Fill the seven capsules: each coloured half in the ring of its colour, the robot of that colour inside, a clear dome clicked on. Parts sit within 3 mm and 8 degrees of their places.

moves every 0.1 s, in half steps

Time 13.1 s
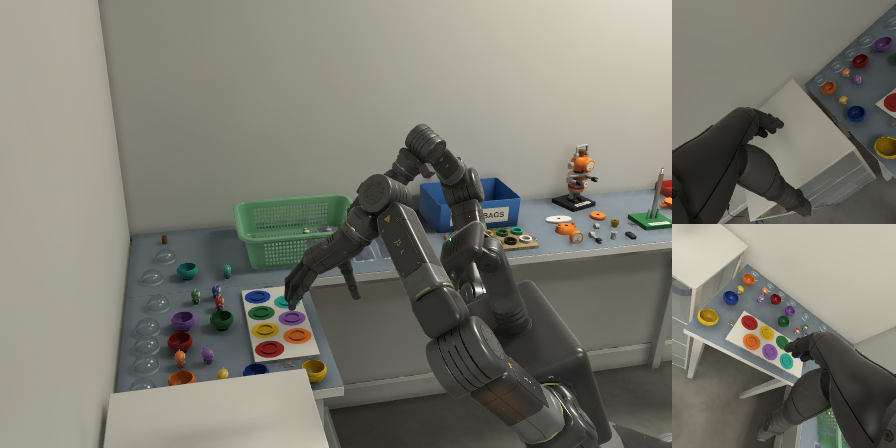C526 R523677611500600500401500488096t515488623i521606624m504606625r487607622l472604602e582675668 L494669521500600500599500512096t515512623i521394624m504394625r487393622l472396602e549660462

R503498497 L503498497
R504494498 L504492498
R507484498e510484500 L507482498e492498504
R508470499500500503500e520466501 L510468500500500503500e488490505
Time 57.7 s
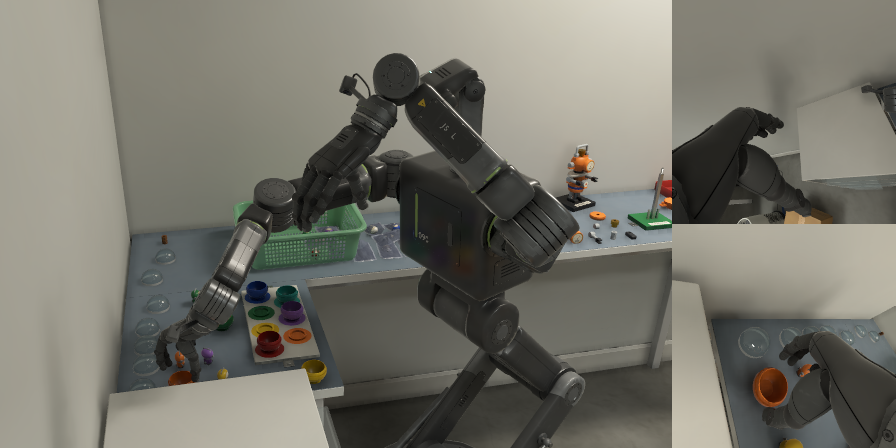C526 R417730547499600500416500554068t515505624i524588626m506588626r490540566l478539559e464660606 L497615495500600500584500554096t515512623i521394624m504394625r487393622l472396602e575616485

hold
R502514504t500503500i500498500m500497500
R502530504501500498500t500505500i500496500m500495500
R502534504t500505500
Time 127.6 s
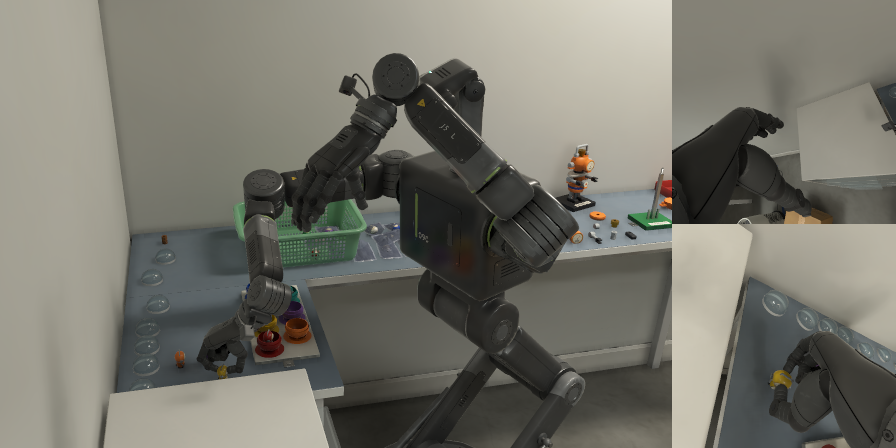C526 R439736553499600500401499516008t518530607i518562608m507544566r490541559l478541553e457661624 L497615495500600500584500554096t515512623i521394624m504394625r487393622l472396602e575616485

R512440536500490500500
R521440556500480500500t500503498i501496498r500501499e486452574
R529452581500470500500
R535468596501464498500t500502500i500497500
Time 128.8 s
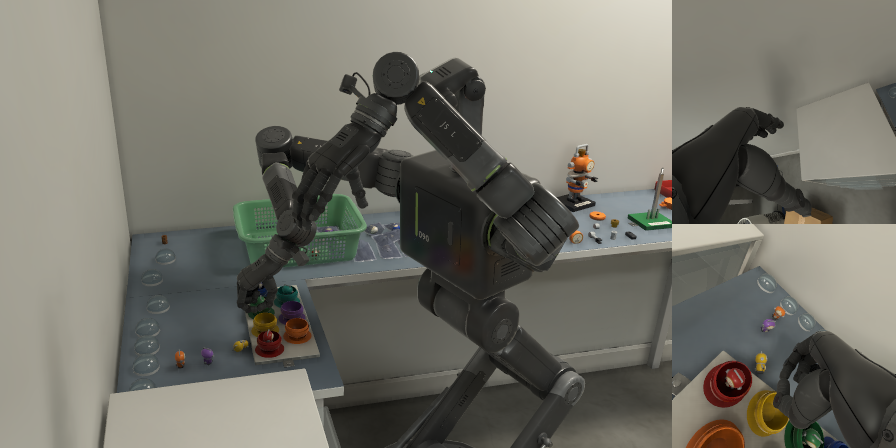C526 R453723593499600500406499466000t517539607i520552608m506543574r490540566l479539560e459651676 L497615496500600500584500554096t515512623i521394624m504394625r487393622l472396602e575616485

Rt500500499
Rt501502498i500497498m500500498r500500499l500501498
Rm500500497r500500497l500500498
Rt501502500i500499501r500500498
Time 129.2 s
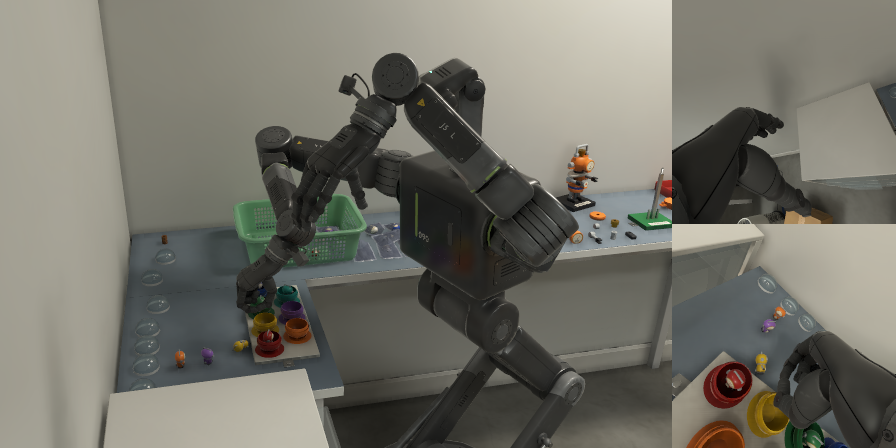C526 R452723593499600500406499466000t517540606i519551608m506543572r490540565l479539558e460651676 L497615496500600500584500554096t515512623i521394624m504394625r487393622l472396602e574616485

Rt501495506i498510511m500500499
Rt498476517i495532518m500500501
Rt497461517i496547514m500500502r500500502l500500501
Rt498458510i498542504m500500502
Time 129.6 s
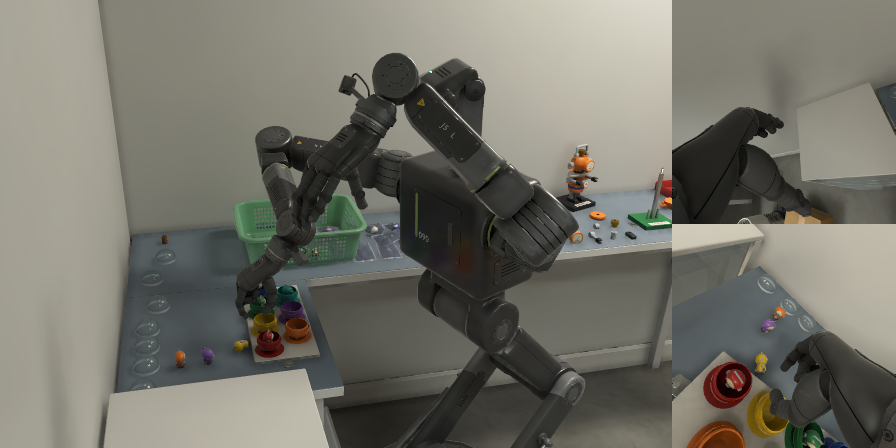C526 R452723593499600500406499466028t516519622i515581626m506543572r490540564l479539558e459651676 L497615496500600500584500554096t515512623i521394624m504394625r487393622l472396602e574616485

Rt500470501m500500502r500500502l500500502
Rt500484499i501509498
Rt499493499
Ri500501500
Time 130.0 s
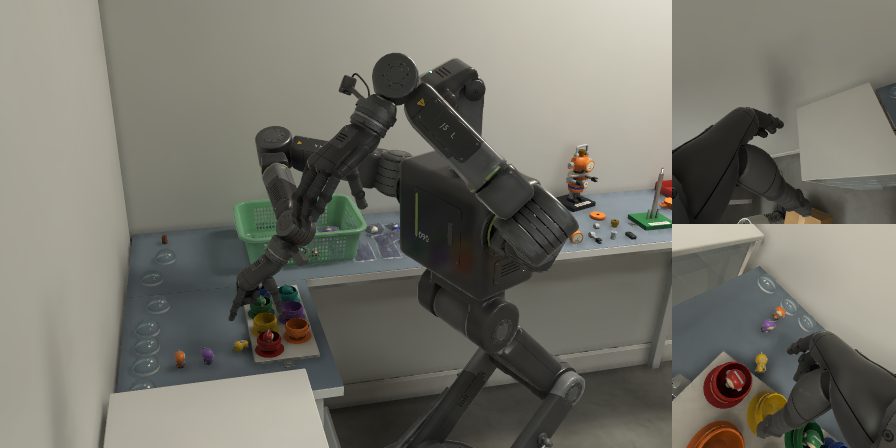C526 R452723593499600500406499466070t516489623i515605624m506543574r490540566l478539560e459651676 L497615496500600500584500554096t515512623i521394624m504394625r487393622l472396602e575616485

hold
R502496501t500508501i500497501
R500490497503502500500t500514502i500492502
R497484495504508498500t500515501i500489501
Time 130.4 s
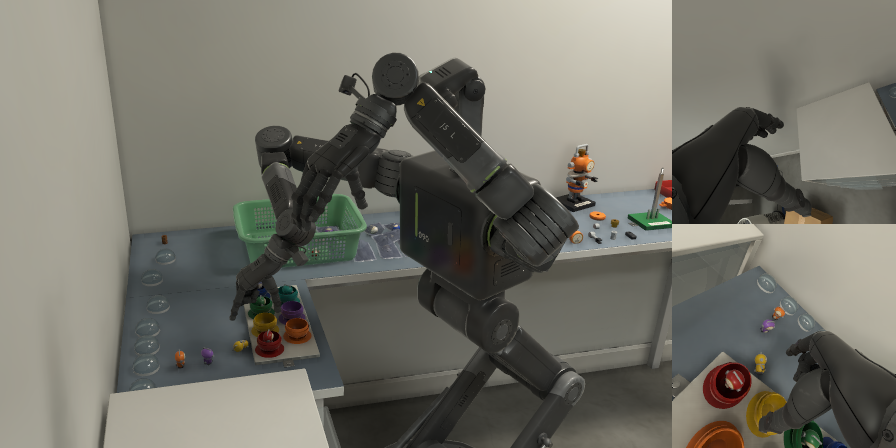C526 R452722593500600501406500467059t515498625i515600625m506543574r490540566l478539560e459651675 L497615496500600500584500554096t515512623i521394624m504394625r487393622l472396602e574616485

R492484491510518498500t500512500i500487500
R490488490514526496500t500510500i500489500
R490492487518530494500t500512500i500488500
R487494487518532494500t500514500i500487500
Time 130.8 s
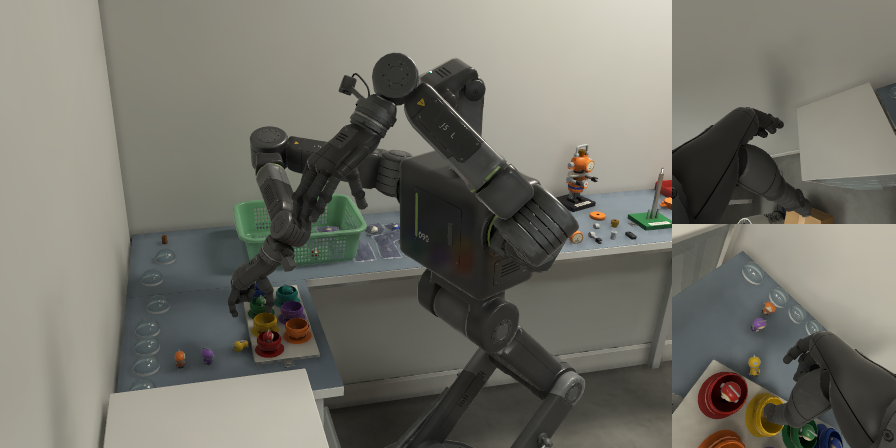C526 R450721591503600509402505482040t515510625i515586625m506543574r490540566l478539560e457649666 L497615496500600500584500554096t515512623i521394624m504394625r487393622l472396602e575616485

R486496486521534494500t500512500i500488500
R486498486521534494500t500509500i500488500
R487502487521534494500t500501500i500497500m500500499l501500499
R487506487519534495500t500504499i500494499m500500497r500500497l501500497
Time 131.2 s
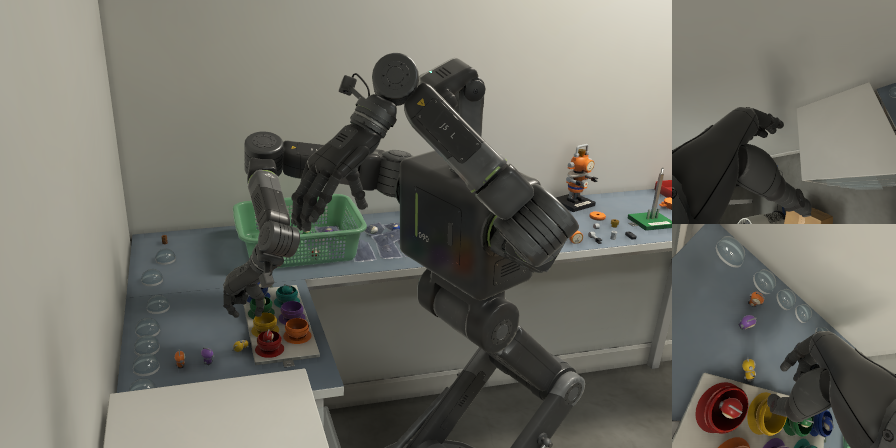C526 R447721588512597522401510509022t515521625i515573625m506543574r490540566l479539559e455648652 L497615495500600500584500554096t515512623i521394624m504394625r487393622l472396602e575616485

R489508488519534495500t500501500i500498500m500501500r500500501l501500500
R490510490518534494500t500503499i500495499r500501500
R491514492519534493500t500501500i500499500m500500502r500500502l500500502e502508442
R492516494519534493500t500503500i500497500r499500500l500501500e505500434
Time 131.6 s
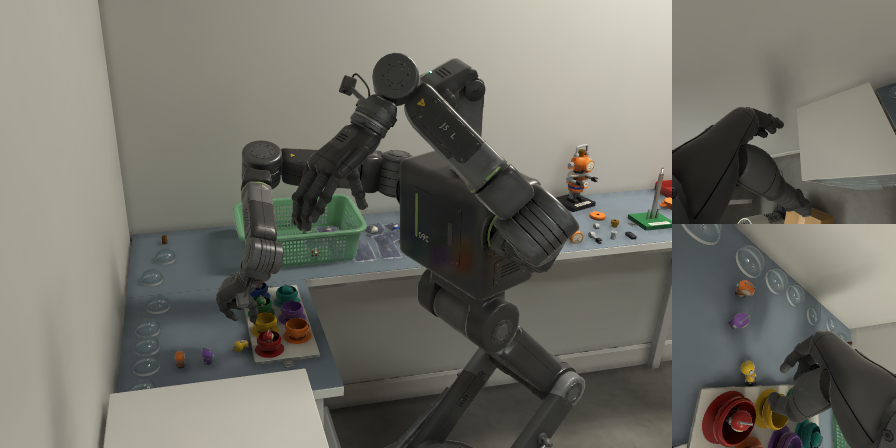C526 R446723587523593530406512533017t515524624i515569625m506544574r490540566l479539560e454650640 L497615495500600500584500554096t515512623i521394624m504394625r487393622l472396602e575616485

R494516495519534495500t500505499i500496499m500500497r500500497l500500498e508494437
R494514498519534495500t500501500i500499500m499500500r500500499l500500499e511494434
R496516499521534494500t500497500i500502500m500500501r500500501l500500501e513500438
R494516498519534493500m500500502
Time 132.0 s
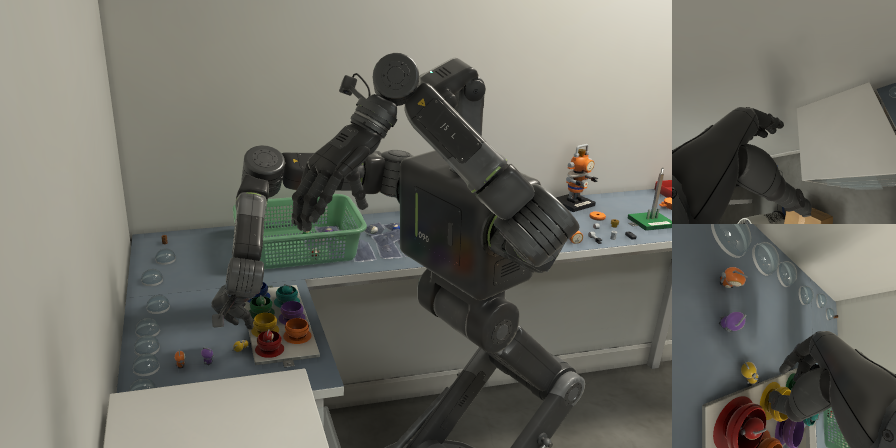C526 R445726586533588536416510553015t515526624i516568625m506543573r490540565l479539559e456649627 L497615495500600500584500554096t515512623i521394624m504394625r487393622l472396602e575616485

R496518499518532494500
R497518500518532494500
R499520502521534494500e517532449
R499518502518534494500e518528444
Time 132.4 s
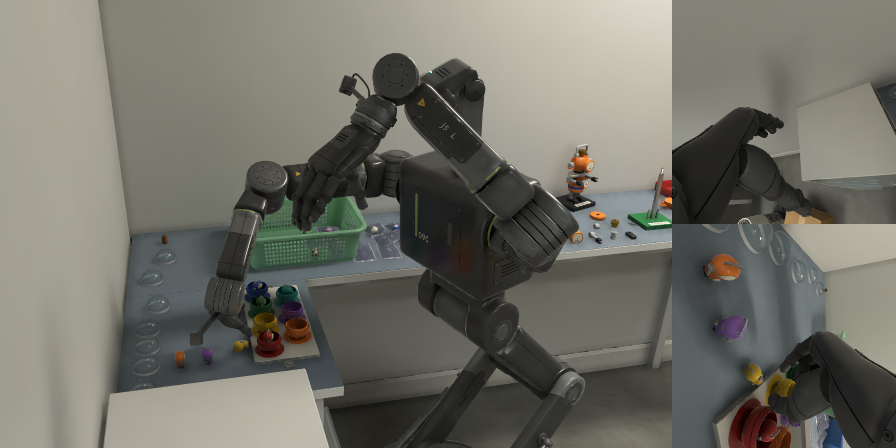C526 R445730586547580538433504574019t515523624i516570625m506544574r490540566l479539560e459655618 L497615495500600500584500554096t515512623i521394624m504394625r487393622l472396602e575616485

R499514502517528496500
R499508502511520496500
hold
R500500503
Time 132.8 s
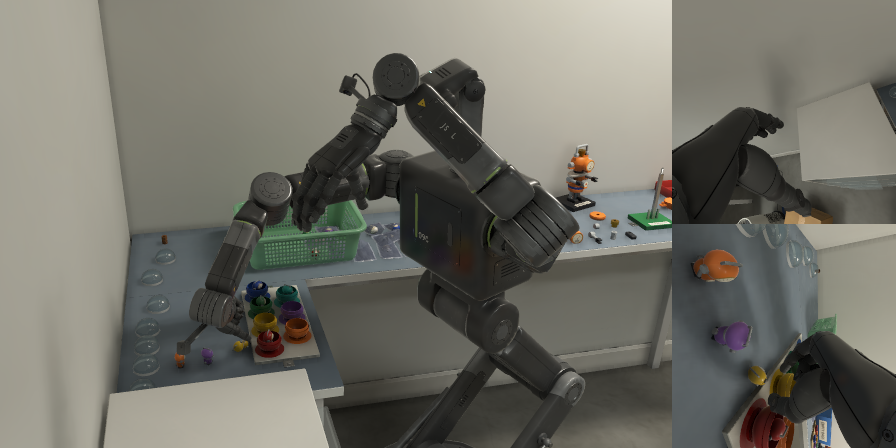C526 R445732586553576537442500582019t515523624i516570625m506544574r490540566l479539560e461659612 L497615495500600500584500554096t515512623i521394624m504394625r487393622l472396602e575616485

hold
hold
R502500501
R500510500502502501500
R500522500502506501500
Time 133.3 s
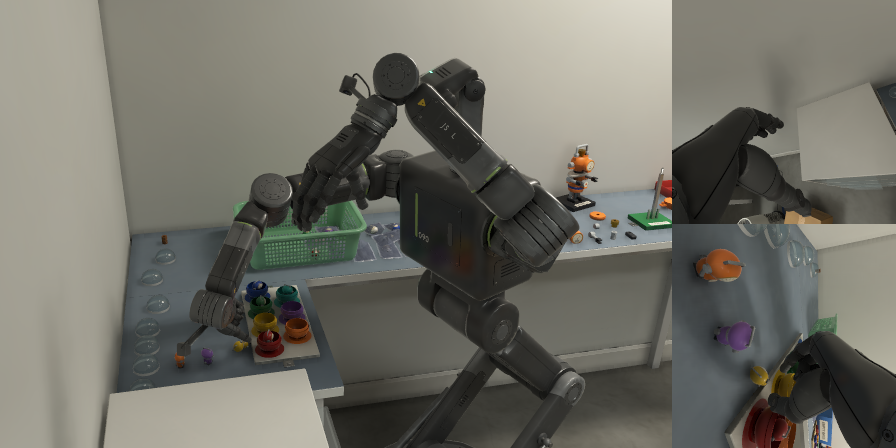C526 R444734585553576537443500582019t515523624i516570625m506544574r490540566l479539560e462660612 L497615495500600500584500554096t515512623i521394624m504394625r487393622l472396602e575616485

R502528501
R502528501
R500524503
R500518503
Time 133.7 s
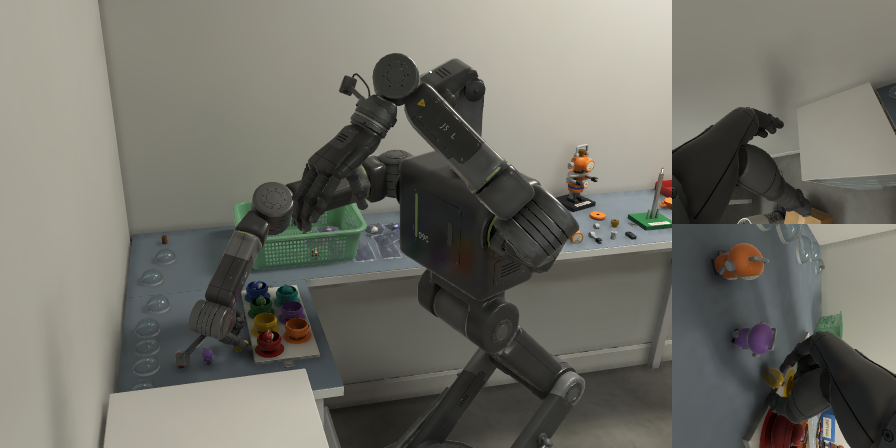C526 R444739585553576536444499583019t515523624i516570625m506544574r490540566l479539560e463664610 L497615495500600500584500554096t515512623i521394624m504394625r487393622l472396602e575616485

R502510501
hold
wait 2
Rt500505500i499497500
R500498503
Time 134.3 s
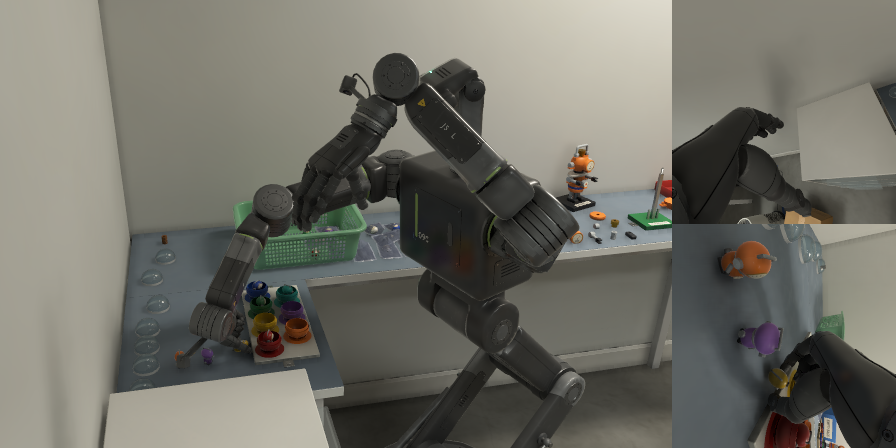C526 R444740585553576536444499583018t515524624i515570625m506544574r490540566l479539560e463665609 L497615495500600500584500554096t515512623i521394624m504394625r487393622l472396602e575616485

hold
Rt500504500i500497500
Ri500496500
Rt500503500
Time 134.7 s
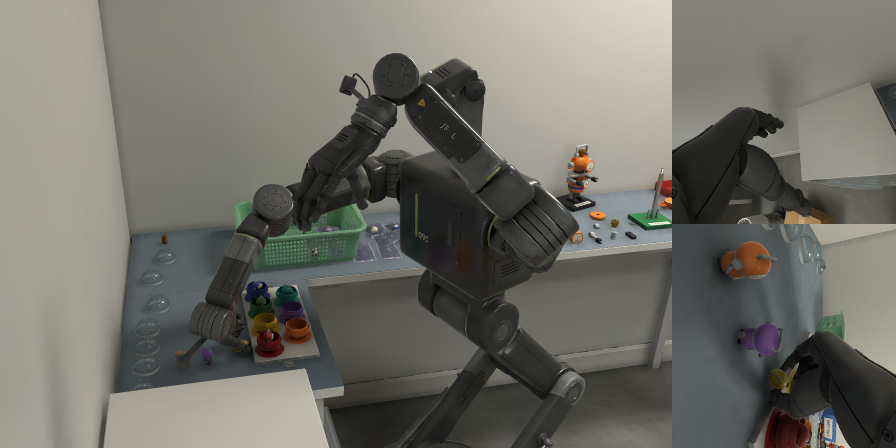C526 R444740585553576536444499583010t515529624i515566625m506544574r490540566l479539560e463665609 L497615495500600500584500554096t515512623i521394624m504394625r487393622l472396602e575616485

Rt499503500i500496500
Rt499503500i500496500
Rt500503500
Rt500501500
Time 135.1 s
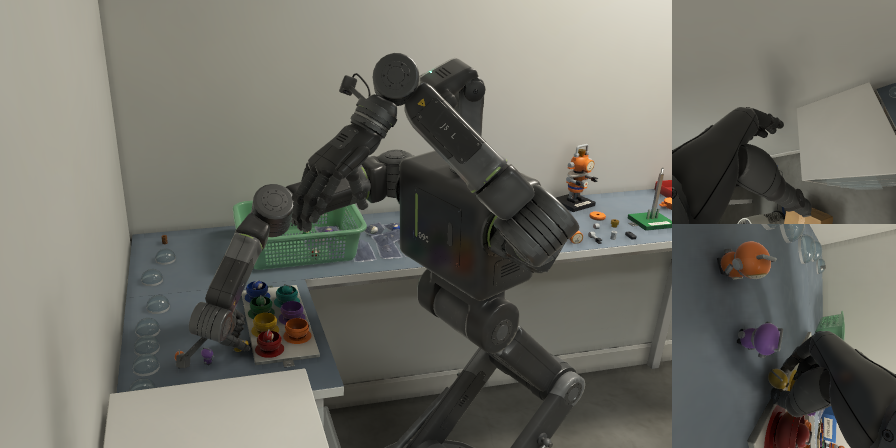C526 R444740585553576536444499583006t515532624i515563625m506544574r490540566l479539560e463665609 L497615495500600500584500554096t515512623i521394624m504394625r487393622l472396602e575616485

Rt501503499i501497499m500500499r500500499l500500499
Rt501505499i501495499m500500497r500500497l500500497
Rt501506499i501494499l501500497
Rt500505499m500500497r500500497
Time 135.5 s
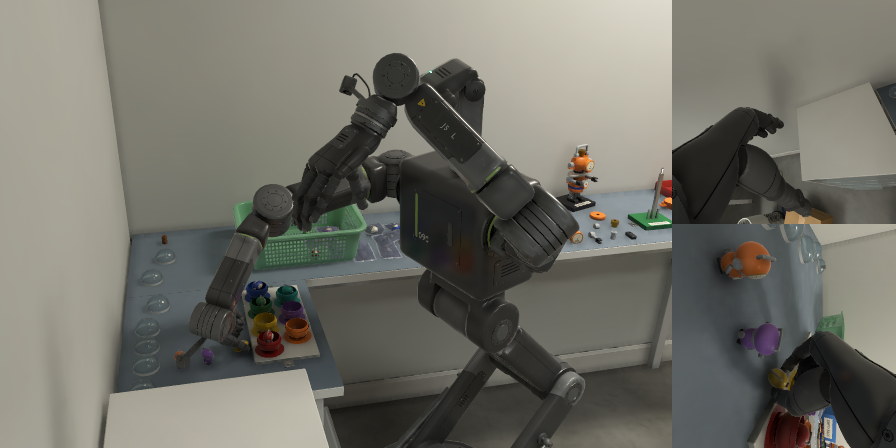C526 R444740585553576536444499583005t515533624i516562625m506544572r490540564l478539558e463665609 L497615495500600500584500554096t515512623i521394624m504394625r487393622l472396602e575616485

Rm500500497r500500497l501501498
Rm500500497l500500498
Rm500500497r500501497l500500498
hold
R500488503m500500498l500501498
